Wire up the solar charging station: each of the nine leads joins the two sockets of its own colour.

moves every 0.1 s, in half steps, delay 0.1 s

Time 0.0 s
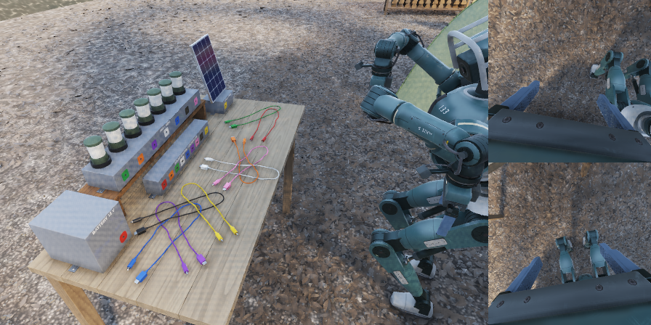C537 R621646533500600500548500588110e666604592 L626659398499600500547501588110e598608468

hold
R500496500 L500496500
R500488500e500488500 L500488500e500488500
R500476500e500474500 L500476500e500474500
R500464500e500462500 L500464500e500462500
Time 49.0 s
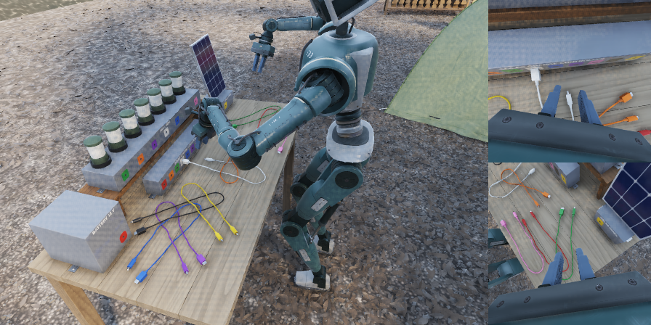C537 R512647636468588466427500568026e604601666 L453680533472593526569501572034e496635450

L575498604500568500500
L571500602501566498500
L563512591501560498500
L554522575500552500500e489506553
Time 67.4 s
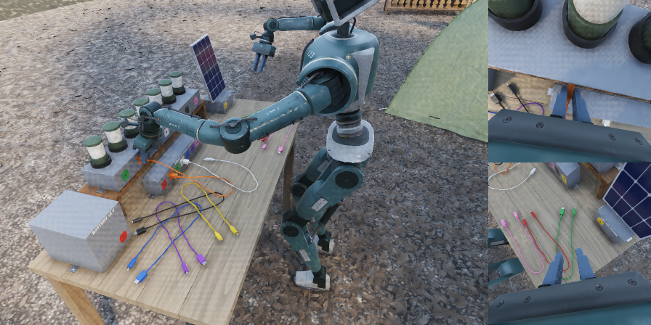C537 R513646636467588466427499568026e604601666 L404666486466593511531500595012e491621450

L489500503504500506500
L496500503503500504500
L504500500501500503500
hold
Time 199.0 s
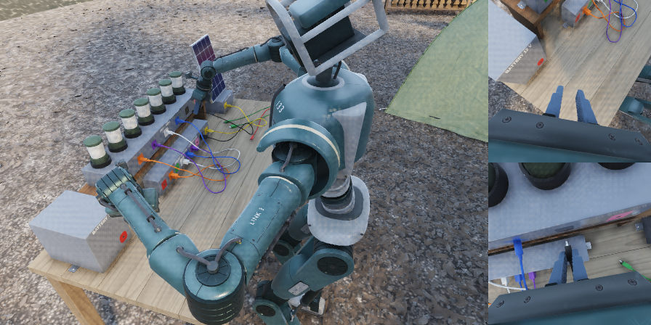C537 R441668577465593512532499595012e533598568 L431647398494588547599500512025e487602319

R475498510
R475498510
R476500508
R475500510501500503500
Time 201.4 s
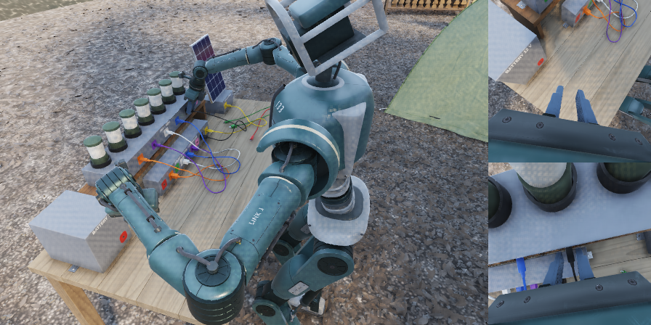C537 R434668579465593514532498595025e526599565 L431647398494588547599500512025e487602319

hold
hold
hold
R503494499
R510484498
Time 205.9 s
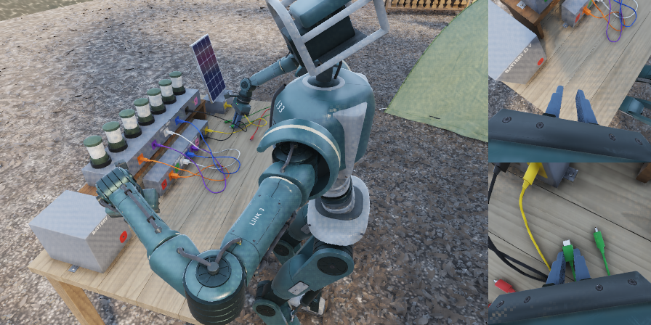C537 R483700595466593486462499592017e558609573 L432647398494588547599501512025e487602319

R502474496
R503446490499498502500
R506424479
R507420465
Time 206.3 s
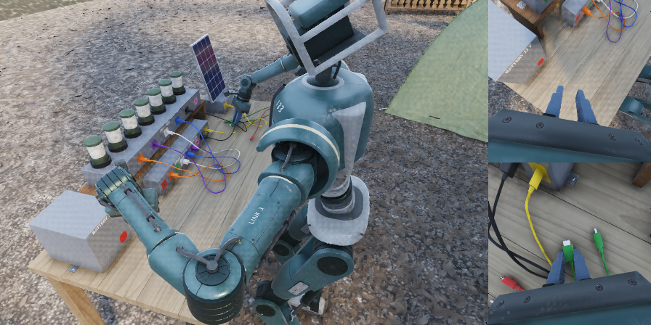C537 R484693594465593486461499592017e564606573 L431647398494588547599500512025e487602319

R511428443498504499500
R513442421498508499500
R514456402498512499500
R511468391498514499500
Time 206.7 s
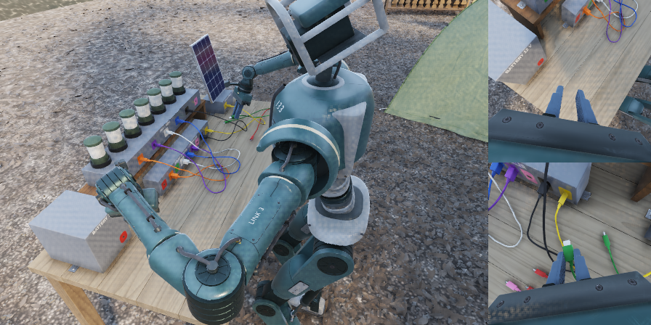C537 R486679581465593487465499594017e576603572 L431647398494588547599500512025e487602319

R497478388500518500500
R482486387500522500500
R467494389498526499500
R460498390498528499500e429490511 Le500502500
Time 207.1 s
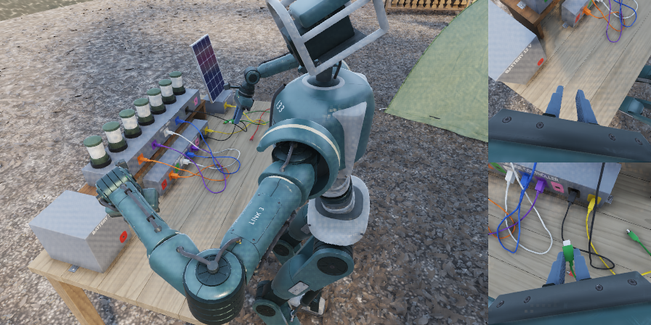C537 R484675558463593493478499598017e574603572 L431647398494588547599500512025e487602319

R457502390498528499500e407488511
R454500393498528499500e394490504
R451504398498530499500e383498496
R445504406500530500500e373498484
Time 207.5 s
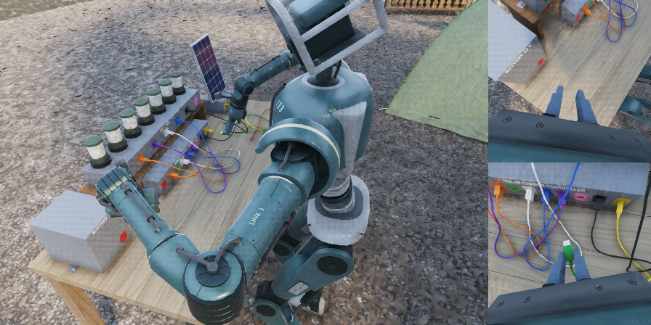C537 R475675535463593500498499600017e553601573 L431647398494588547599500512025e487603319

R435506417499530502500e369502471
R427510429499530502500
R423516440500530500500
R425520448500526500500
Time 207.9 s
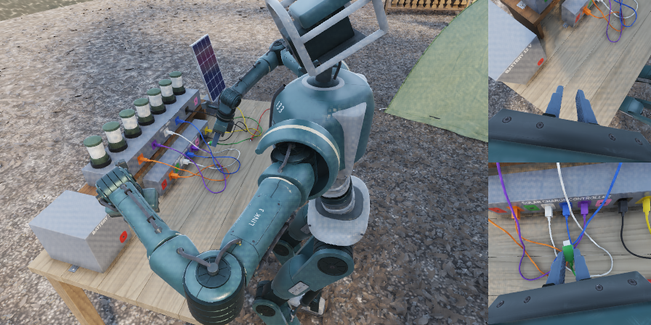C537 R461676519463592508519499598017e527603565 L431647398494588547599501512025e487603319

R438532464500518500500
R450542479499512502500
R461550489e460524468
R467548490
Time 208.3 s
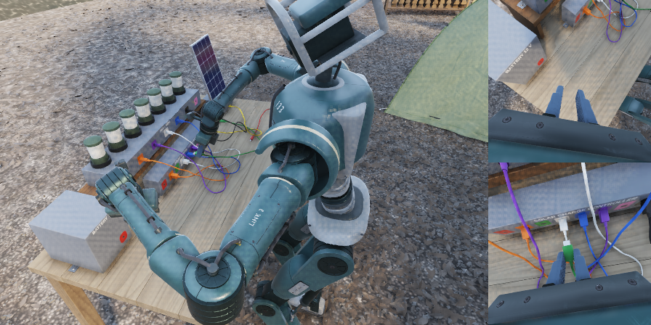C537 R448684512464592512531499595017e514608557 L431647398494588547599501512025e487603319

R474538480
R477526470
R479516467500500500500
R482512470
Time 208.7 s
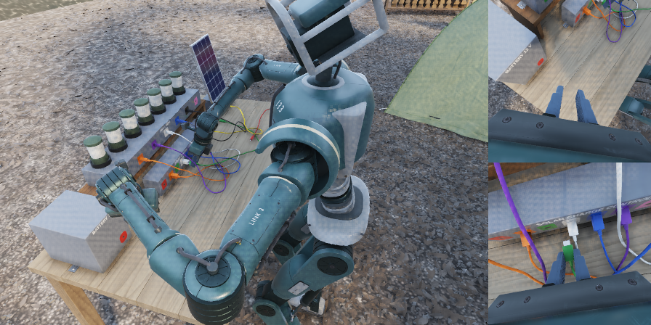C537 R443691507463592512531499595017e508612551 L431647398494588547599500512025e487603319

R485508477
R487504482
R489502487
R490502493
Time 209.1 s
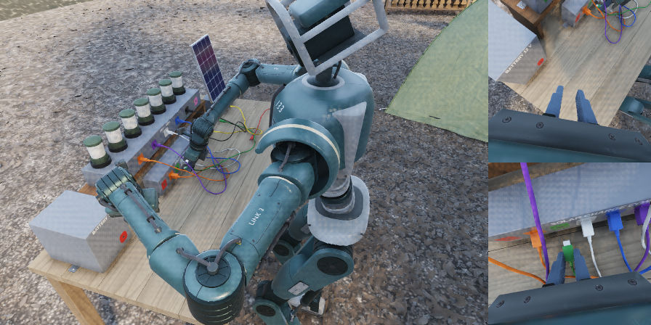C537 R439692502464592512531499595017e505613548 L431647398494588547599500512025e487603319

hold
hold
hold
R493500501
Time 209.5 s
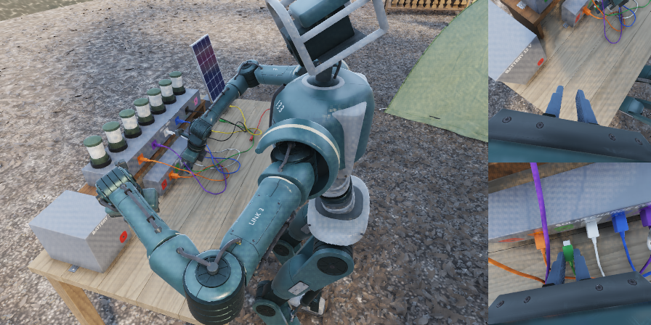C537 R439693502464592512531499595017e504613547 L431647398494588547599500512025e487603319

R485500503500502500500
R477500506
R473500509
R472500510
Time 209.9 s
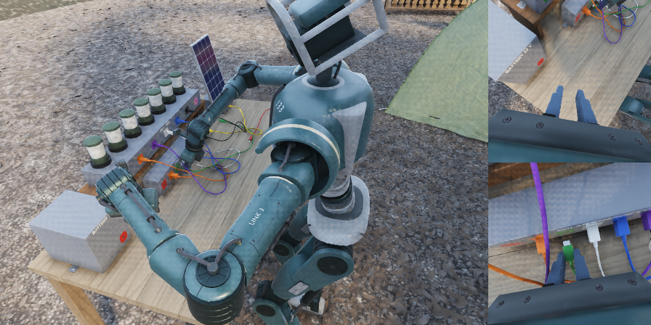C537 R435693503464592513532499595017e503614546 L431647398494588547599500512025e487603319

R475500510e491496491
R473500509501500503500e491494491
R463500510504500506500
R463500510503500508500
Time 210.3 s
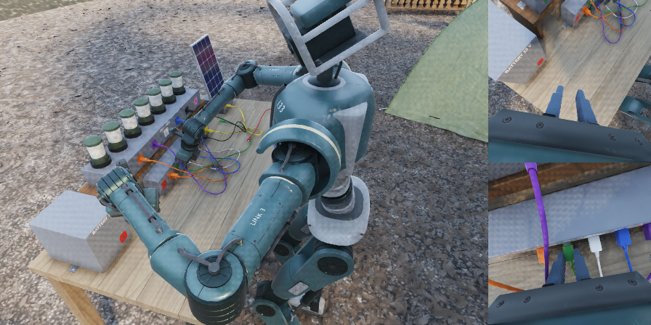C537 R432693504465593513532499595017e502613544 L432646398494588547599501512025e487603319

R462498512
R469498509
hold
hold
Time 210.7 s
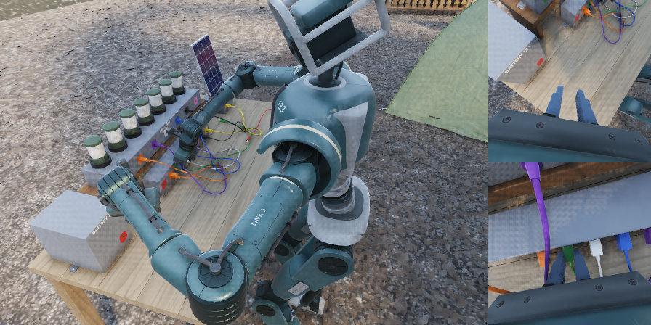C537 R431693505465593514532498595017e501613543 L432646398493588547599501512025e487603319

R477498506
R487498503501500507500
R496498500500500504500
R504498497499502502500
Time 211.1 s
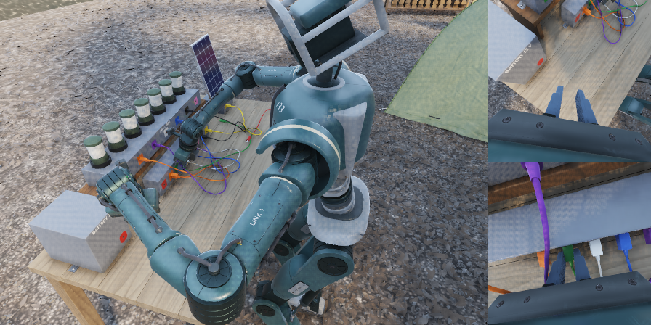C537 R431693505464593514531498595017e501613544 L431647398494588547599500512025e487603319

hold
R505498496
hold
hold
R498498499
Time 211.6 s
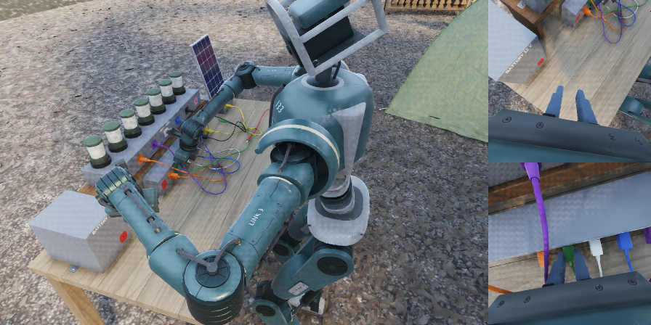C537 R431693505464592514532499595017e502614544 L431647398494588547599500512025e487603319

R493500501
R496500500
R498500499500498500513
hold
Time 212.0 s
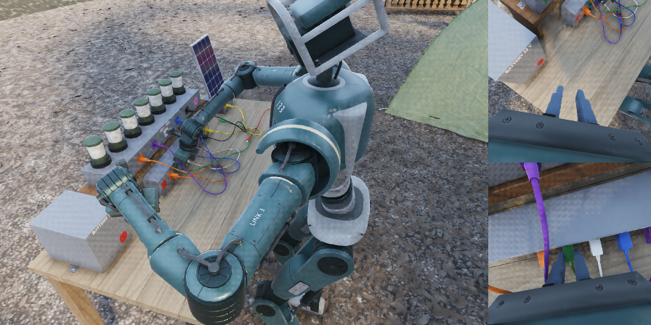C537 R431693505465593513532499595017e502614544 L432647398494588547599501512025e487603319

hold
hold
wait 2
R503492499
R505480498
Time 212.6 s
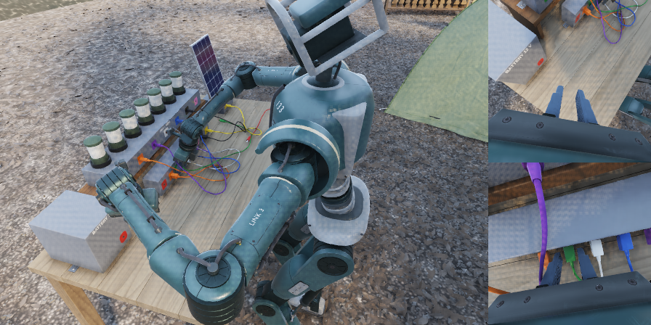C537 R431693504464593513532499595030e502614544 L431647398494588547599500512025e487603319

R508458497
R510440498e508464515
R513424496e508454515
R515414497e511452517
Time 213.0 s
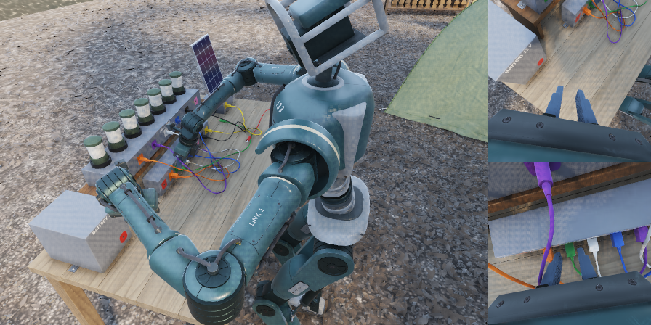C537 R432683504464592513532499595030e503607547 L431647398494588547599500512025e487603319

R520412497e513454518
R523416498e518452518
R537430508 Le498500499
R553448520502502501500
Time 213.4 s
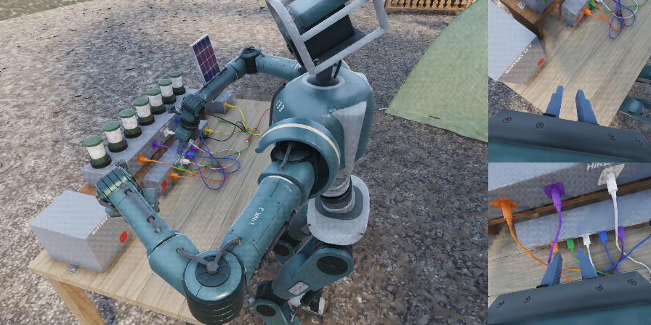C537 R437665503464592513532499595030e507597551 L431647398494588547599500512025e487603319

R569470540501502503500
R580492559501502503500
R575500581501504503500
R562502597501504503500
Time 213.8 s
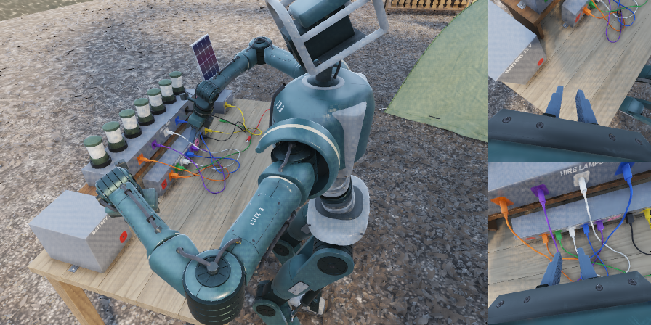C537 R452660513462592514533499594030e523596563 L431647398494588547599500512025e487603319

R552502610500504504500
R546502616500504504500
R543502617503504504500e614506532
R541500618503504504500
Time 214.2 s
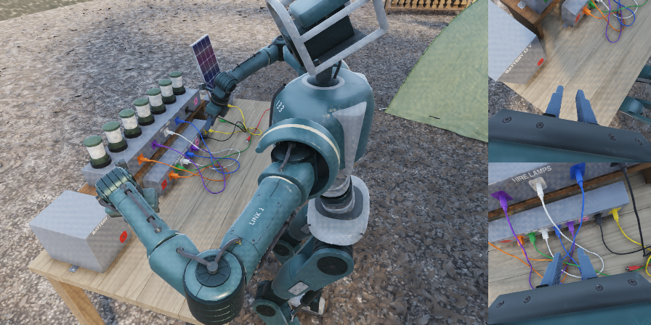C537 R462660536460590515536500593030e547598572 L431647398494588547599500512025e487602319

R541502618503506504500
R543502619502506505500
R543500619502504505500
R541500618502504505500
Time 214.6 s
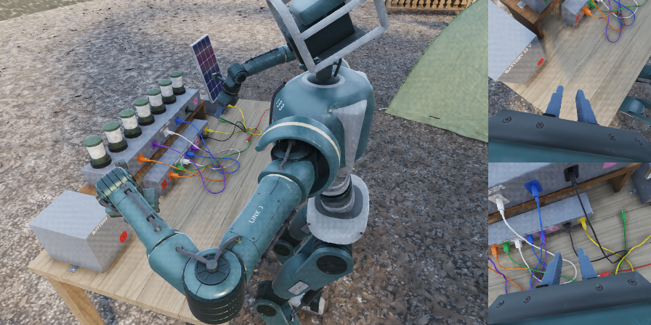C537 R471660560458589518539500592030e567600573 L431647398494588547599500512025e487602319

R535504617503504504500
R526510617503504504500
R505520613501504503500
R485532604501504503500
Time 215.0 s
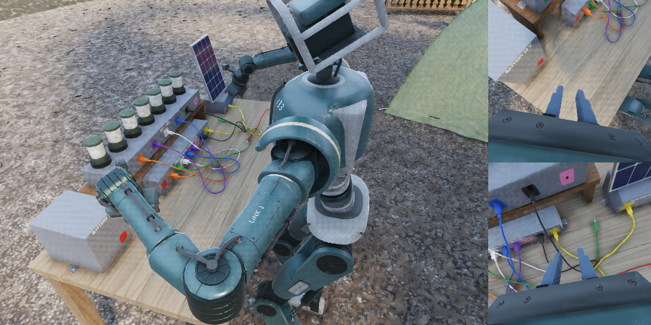C537 R478662585456587520541500591030e576601572 L431647398494588547599500512025e487602319

R470550586501502503500
R466562570501502503500
R467572551
R474578534502504501500e444512505
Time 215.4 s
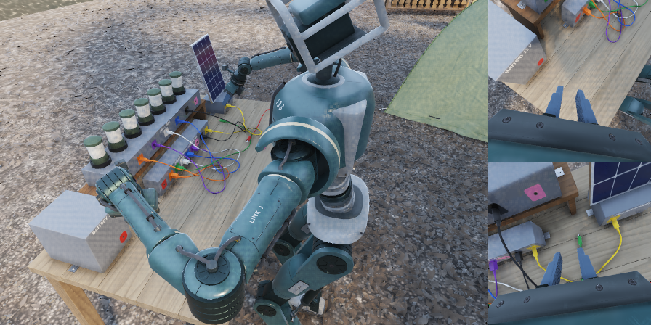C537 R473672602455587521543501590030e566603573 L431647398494588547599501512025e487602319

R478572520
R483556516
R489538508
R495522504
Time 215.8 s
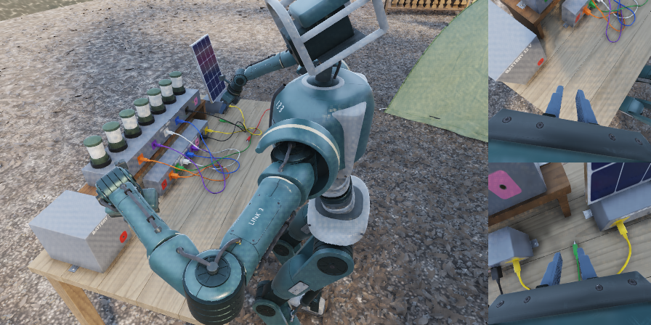C537 R469686607455586522544500590030e557606573 L431647398494588547599501512025e487603319

R497508501
R500504500
hold
hold
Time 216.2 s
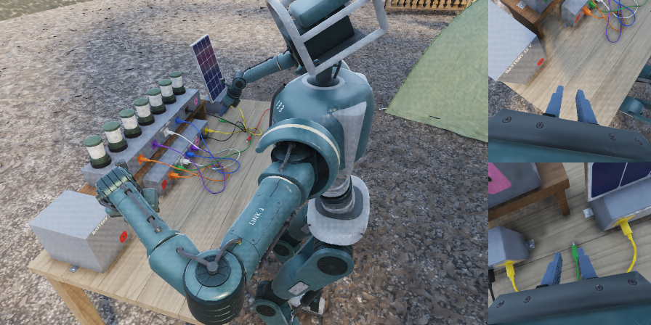C537 R468688607455586522544500590030e556606573 L431647398494588547599500512025e487603319

hold
R499504502500502500500
R500512504500504500500
R500524509501506498500
R499534511501506498500
